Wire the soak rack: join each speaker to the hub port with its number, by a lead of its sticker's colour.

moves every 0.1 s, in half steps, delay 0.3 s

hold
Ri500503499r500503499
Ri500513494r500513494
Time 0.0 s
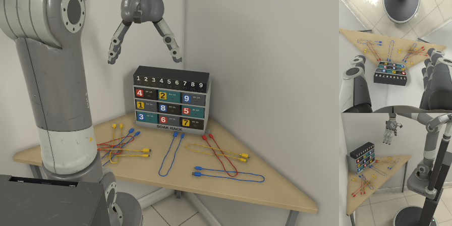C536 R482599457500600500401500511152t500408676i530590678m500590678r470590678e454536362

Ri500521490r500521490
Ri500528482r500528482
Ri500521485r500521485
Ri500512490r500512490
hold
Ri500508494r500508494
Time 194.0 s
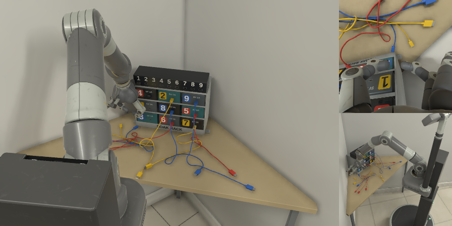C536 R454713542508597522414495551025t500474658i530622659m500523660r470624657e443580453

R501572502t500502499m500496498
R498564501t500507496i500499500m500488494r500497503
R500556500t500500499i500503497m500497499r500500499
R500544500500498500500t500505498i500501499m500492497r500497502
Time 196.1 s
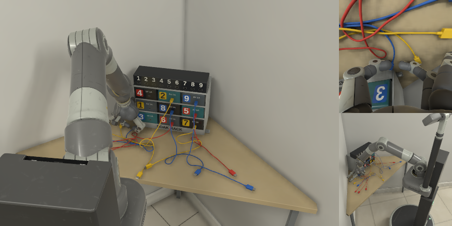C536 R453736544508597523413495550016t500478658i530623659m500518660r470621660e441597462

Rt500499504r500507494
Rr500507494
Rt500499504r500506495
Rt500504501i500502498m500495500
R492516506t500504500r500505495
Rt500504500m500495500r500505495
Rm500495500
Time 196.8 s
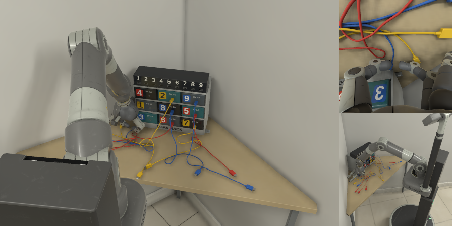C536 R452735544508597523413495550015t500479658i530623659m500518660r470620661e441597462

Rt500502501m500495500r500505495
Rt500502502m500495500
Rt500502502m500496500
Rt500502502
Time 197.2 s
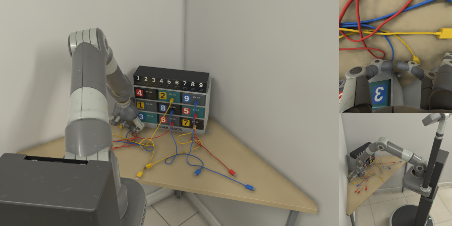C536 R452736544507597523413495550004t500484656i530622660m500512660r470618663e441597462

R496506505t500502502
R495502503t500503502
R495492498
R494480494t500503501
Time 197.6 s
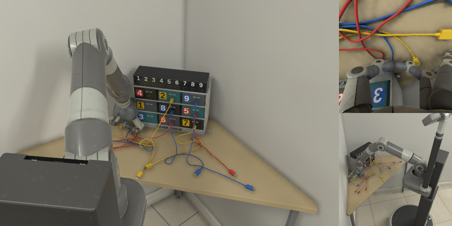C536 R452736544507597523413495549000t500487656i530622660m500508661r470617663e441597462

R495468491t500500499i500502498m500496498r500507494
R497462490t500501499i500499500m500495497r500504497
R498470492i500498502r500501499
Ri500498502r500498501
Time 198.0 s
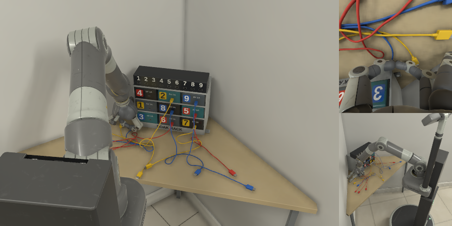C536 R451734543507597522413495550000t500489658i530622660m500509661r470618663e440593460

Ri500499500r500497502
Ri500499500r500495504
Rr500493505
R509486500t500500499i500501499m500498498r500495503
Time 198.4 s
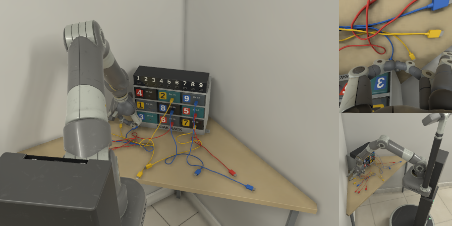C536 R451729542507597522413496550000t500488658i530618663m500508661r470618662e440590459

R522464504t500496500i500504497m500503499r500502498
R523460506t500492500i500507495m500509499r500511492
R514480504t500492501i500507494m500510500r500511492
Rm500508500r500508493
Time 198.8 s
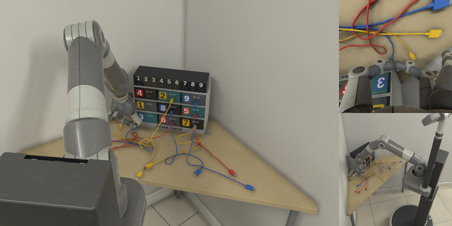C536 R452727542508597522413496550000t500488657i530617663m500508661r470612667e442588458

Ri500502498r500503497
hold
R499510498500498500500
R499532498500494500500
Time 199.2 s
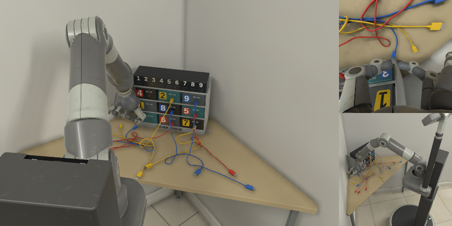C536 R454723543507597522413496550012t500481658i530623658m500517660r470623658e443587457

R499548498500492500500
R499552498500492500500
R500544500500494500500
R500534500
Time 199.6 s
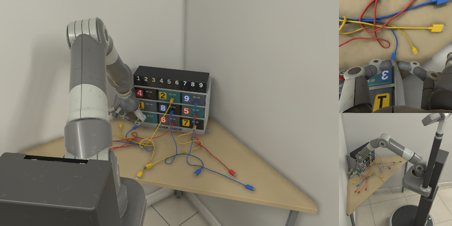C536 R454727543507597522412496547015t500480658i530625657m500518660r470621660e444590459

R500522500
R499514498
R500506500
R500504500
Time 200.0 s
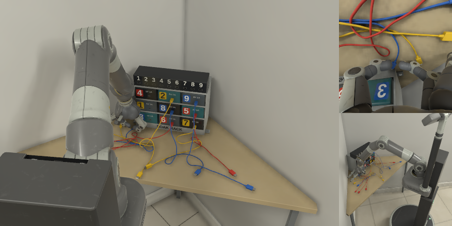C536 R454736543506597521410496544015t500480658i530625657m500518660r470621660e445596462

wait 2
Rt500505501m500495500
hold
Rm500495500
Rt500504500m500495500
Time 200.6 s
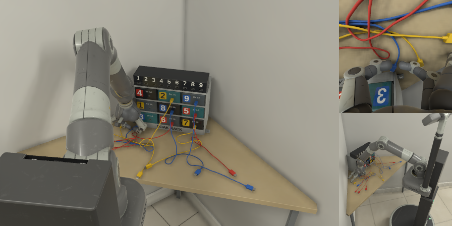C536 R454737543506597522410496544014t500480657i530625657m500518660r470621660e445596462

Rt500500501m500495500
Rt500500499i500499501m500497499r500503497
Rt500503498i500494505m500494496r500499500
Rt500504498i500493506m500493496r500495504
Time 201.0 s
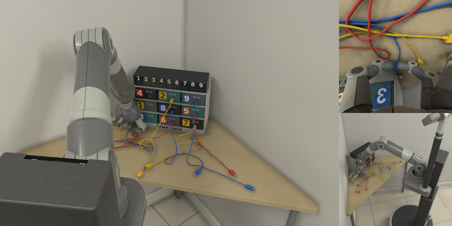C536 R454737543506597522410496544005t500484658i530625657m500513661r470621660e445596462

R498500496i500492506r500493506
R497496495i500492506r500494504
R498488492i500492506r500496503
R499476489i500492506r500496502
R498466488i500492505m500496498r500494504
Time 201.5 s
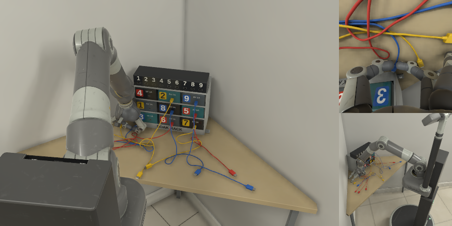C536 R454737542506597522410496544003t500485658i530619662m500511659r470613667e445596462

R498464488t500502499i500492505m500498499r500499501
R498470492i500493504r500499500
R500486496500500500500i500498501r500503497
Ri500502499r500505496
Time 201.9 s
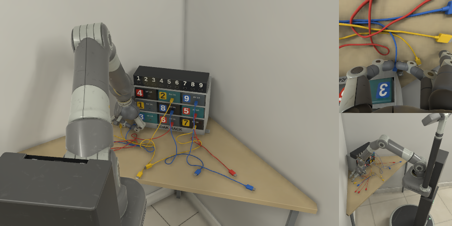C536 R454732540506597522410496544002t500485658i530611668m500511659r470608670e444591460

Ri500504498r500502499
hold
R504496495502498499500t500504498i500503498m500494497r500499501
R510492490501494497500t500508496i500499500m500488494r500499500
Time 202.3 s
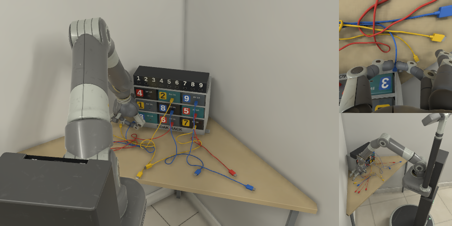C536 R453728539506597522410496544003t500485658i530607670m500511660r470611668e444588458

R525486482502490495500t500511493i500494503m500484490r500498501
R537484476506486490500i500492505r500495503
R547488466506484486500t500512493i500493504m500483490r500492505
R556492461507482483500i500493504r500492505
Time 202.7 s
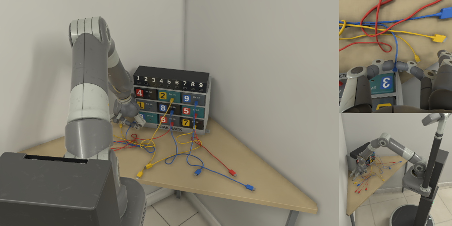C536 R455727538507597523409497541002t500485658i530609669m500511660r470610669e445585457

R557500467509482484500i500493504r500494503
R549504485509484486500i500494503r500496502
R534504504506490490500
R517502516r500496501
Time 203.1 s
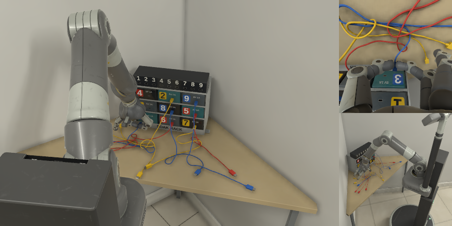C536 R466725531514595530404505529002t500485659i530600674m500510660r470602673e446579453

R507502517
R503500510499500498500
Rt500512493i500501500m500488494
Ri500503499m500487494r500502499
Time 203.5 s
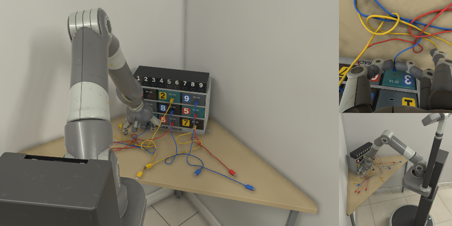C536 R473726532517592534403509524000t500487658i530595676m500505656r470597675e447581454

Ri500504498m500486493r500504499
R497500499501502502500t500510493i500506497m500488494r500506497
R493498499497504504500t500503496i500514492m500498498r500513493
R488496499494506506500t500495499i500522485m500510502r500516490
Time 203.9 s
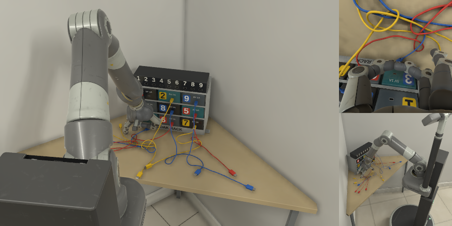C536 R473726533518593534403510523000t500488658i530597676m500505657r470596675e446581454

R485496501493510508500t500491500i500522485m500514503r500516489
R480496504491512514500i500515488m500513504r500515489
R477494508488514516500e520504503
R480492513490514515500t500498500m500503501r500508494
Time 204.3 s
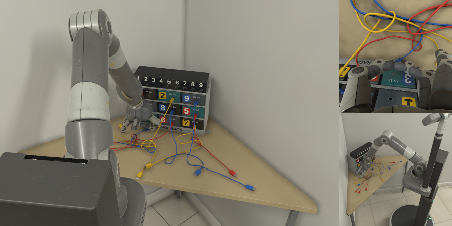C536 R471725532516594531404508526000t500486658i530609669m500506656r470608669e447581454

R481496515491512514500
R486496512492508511500t500501500m500499500
R491496509496506509500
R495498507498504505500
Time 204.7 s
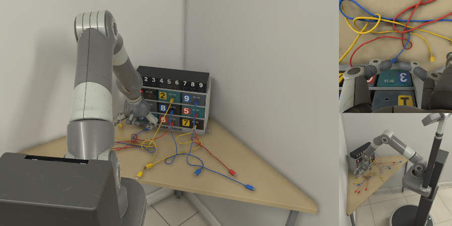C536 R466724534509597522407500536016t500479658i530624657m500519660r470624658e451582455

hold
hold
hold
R499518498500502500500
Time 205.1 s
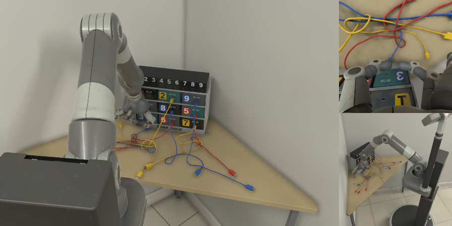C536 R464723536504598519408496540015t500480658i530624657m500518660r470625657e453584456

R498536496
R499544498500502500500
R500540500
R501532497
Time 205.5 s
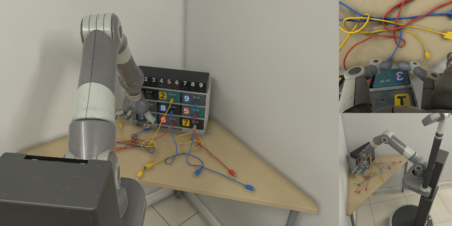C536 R464726536504598519409496541014t500480658i530624657m500518660r470625657e453586457

R501524497
R500516500
R500510500
hold
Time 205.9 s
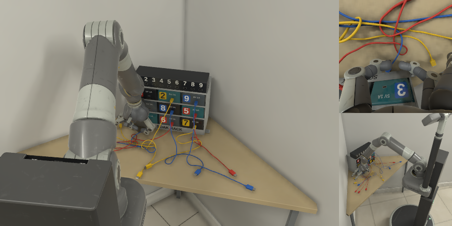C536 R464734536504598519409496541014t500480658i530624657m500518660r470625657e453590460

hold
hold
Rt500505500m500495500
hold
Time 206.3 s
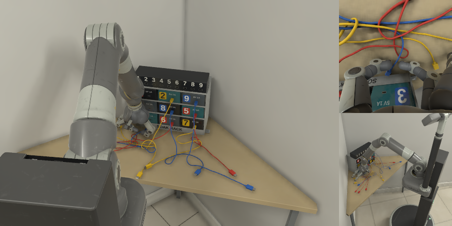C536 R464736536504598519409496541014t500480658i530624657m500518660r470625657e453592460

Rm500495500
Rt500504500m500495500
Rt500504500m500495500
Rm500495500
Rt500504500m500495500
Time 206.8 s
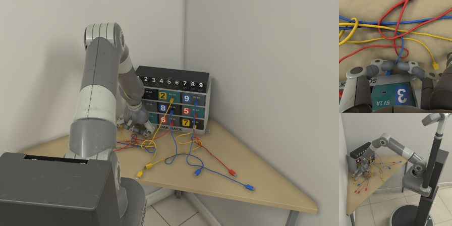C536 R464736536504598519409496541006t500484658i530624657m500513660r470625657e453592460

Rt500505500m500495500
Rm500494499
Rt500506499m500494499
Rt500503498i500500501m500495497r500499501
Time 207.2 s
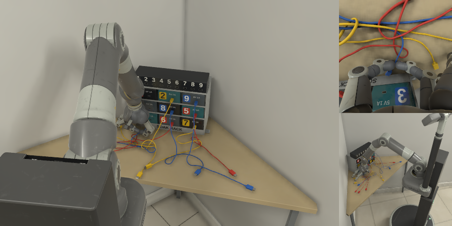C536 R464736536504598519409496541000t500487658i530624657m500509661r470625657e453592460

Rt500505496i500498503m500492495r500495504
Rt500506495i500493506m500489493r500493506
Rr500493506
R499498498i500489509r500492506
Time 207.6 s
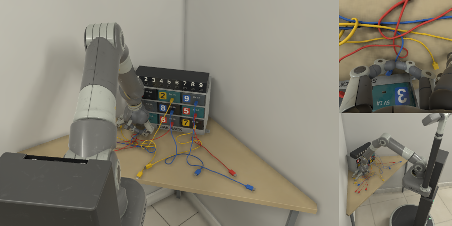C536 R464736536504598519409496541000t500489660i530625657m500508662r470625657e453592460

R495494496498498501500i500493505r500492506
R492492489497494504500i500494504r500492506
R484490486496490505500r500492505
R475486486494482506500t500506496i500495503m500490495r500492505
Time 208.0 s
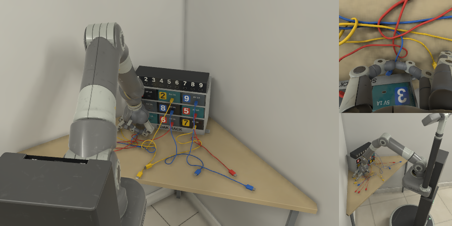C536 R463736535504598519409496541000t500489659i530614666m500508661r470616664e454591460

R466486491495474507500i500494503r500492505
R463492495492468506500t500507496i500494503m500489494r500492504
R462498500490466507500i500495503
R464506505490468507500i500494503r500496502
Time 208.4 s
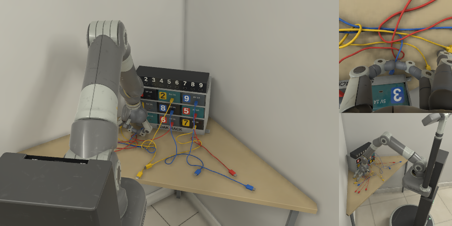C536 R459733533499599516405494531000t500489659i530607670m500508661r470606671e458589459

R472510508491474505500r500495502
R483512507493480504500r500495502
R488512504495486503500t500506496i500497501m500491495
R496512500i500497501m500490494
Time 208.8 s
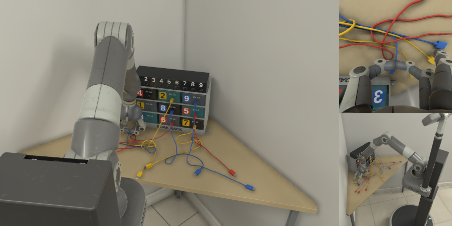C536 R451733533491599508401490508000t500489659i530600674m500508661r470599674e461593461

R499508498499498498500i500496502m500489494
R500506500i500495502
hold
hold
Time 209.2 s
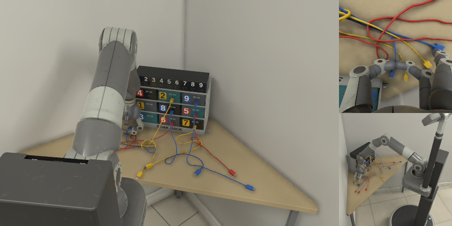C536 R449735534488599504401488500000t500489659i530600674m500508661r470595676e463596462

hold
Rt500505496i500498501m500491494r500503499
R501506497t500500498i500506497m500499497r500510495
Rt500493498i500514492m500507498r500519490
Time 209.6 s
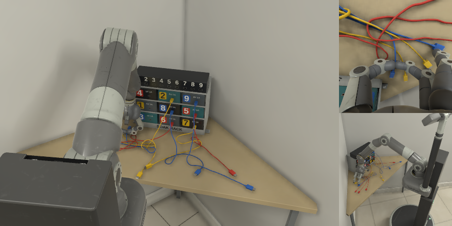C536 R449735534488599503401488499000t500489659i530599674m500508661r470595676e463596462

Rt500492499i500522485m500510499r500522487
Rt500491500i500521485m500511500r500518487
Rt500495500m500506500r500511491
Ri500506495m500502500r500508493
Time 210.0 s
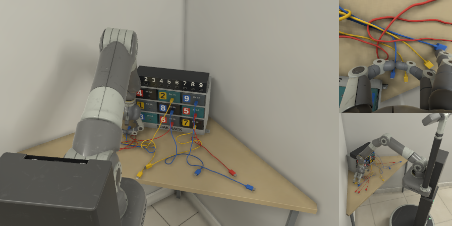C536 R449736533489599503401489499005t500484658i530611667m500512659r470612668e463597462

hold
hold
hold
R500498500
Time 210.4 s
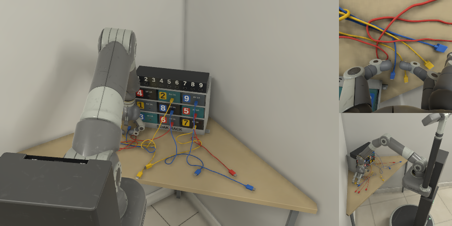C536 R449736533490599504401490500015t500480657i530625657m500518660r470624657e462596462

R500496500
R500486500
R500474500
R500466500
R499462498
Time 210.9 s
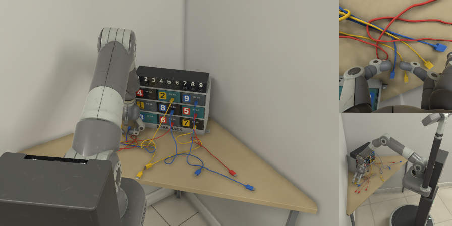C536 R449735533490599504401490500015t500480657i530625657m500518660r470624657e462596462

R499450503499504498500
R499436507501512493500
R501432515502518490500
R502440526501520488500e456480490
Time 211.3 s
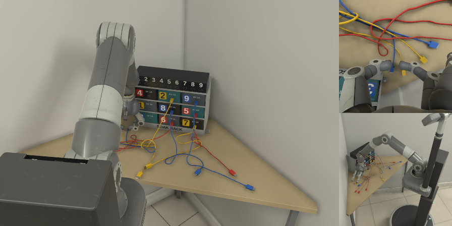C536 R449726534490599504400490501015t500480657i530625657m500518660r470624657e461589459

R503466528499516489500e462500500
R500500518499508494500e477514508
R503518505
hold
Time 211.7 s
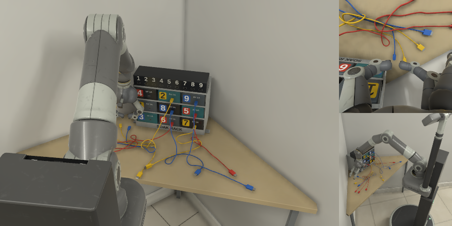C536 R449713538498600506401498514015t500480657i530625657m500518660r470625657e453584456

R501502502
hold
R500500500
R500512500
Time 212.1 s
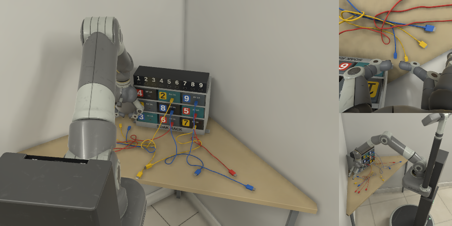C536 R450716539499600505401499515015t500480657i530625657m500518660r470625657e452586458

R499536503502500499500
R499556503502498499500
R500560504503496501500
R499554503504498500500
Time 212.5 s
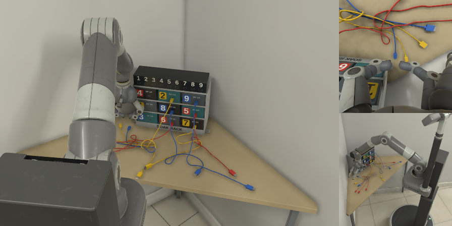C536 R450719539500600506401499515015t500480657i530625657m500518660r470625657e452589459

R501550502
R498544501503498501500
R499534503
R500522500
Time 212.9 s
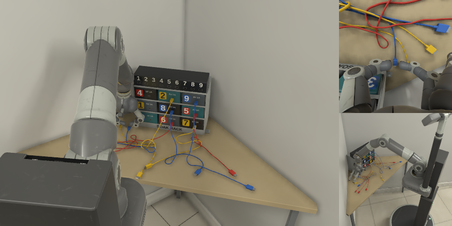C536 R449730540500600507401499513015t500480657i530625657m500518660r470625657e452594462

R500514500
R502508499
hold
Rt500500501
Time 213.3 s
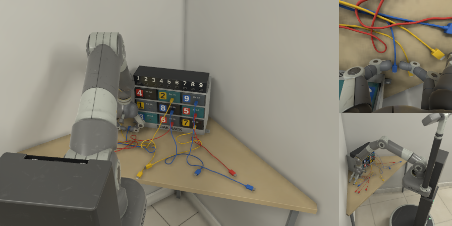C536 R449737541499600508401498512015t500480657i530625657m500518660r470625657e453600464

hold
Rm500500501
Rt500504501m500496501
hold
Rm500495500
R499504498t500504500m500495500
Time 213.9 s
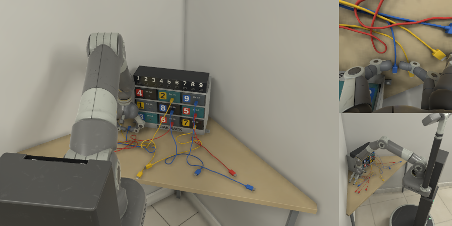C536 R450737541499600508401498512014t500481657i530625657m500518660r470625657e453600464

Rm500495500
Rt500503500m500495500
Rt500503500m500495500
Rt500499500m500499499
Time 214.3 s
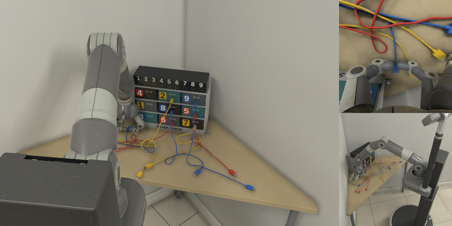C536 R450737541499600508401498512004t500485657i530625657m500512660r470625657e453600464

Rt500502499i500496504m500496498r500496503
Ri500493506m500495497r500493506
R499500498t500503499i500493506r500493506
R499494498i500492506r500492506
R502484499i500492506r500492506
